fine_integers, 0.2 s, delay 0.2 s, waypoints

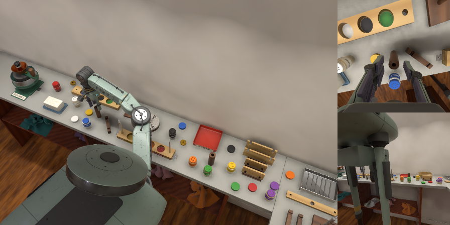R 480 573 105, 0 0 -100, 0 -100 0, 46. Base. Camera -54 -419 1405, 46 39 -80, 63 -77 -1
48044,57329,10502,31409,-18,62,4583,0,0,0

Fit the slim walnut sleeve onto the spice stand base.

48044,57329,5702,31423,-9,-46,2784,-34,-23,0
